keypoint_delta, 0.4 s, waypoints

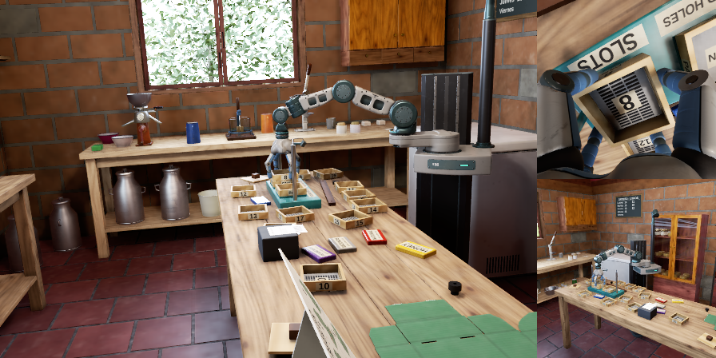R 45 471 2154, 0 100 0, -89 0 -45, 115, tips 0 -67 157, 68 0 158, 0 67 158, -66 0 158. Base. Camera 567, -1 22 97, 100 5 0

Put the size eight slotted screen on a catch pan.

R501500500506501503490500496t500494500i505500500m500505500r494500500 B500500500
